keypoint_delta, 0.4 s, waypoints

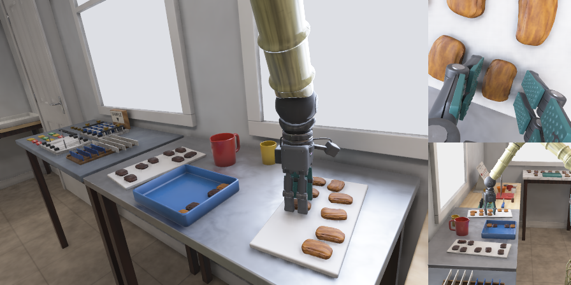R 159 356 567, 0 100 1, -48 1 -88, 50. Base. Camera 391, -4 32 95, 99 12 0

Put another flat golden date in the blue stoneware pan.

R500504500500501501500501501 B500500500
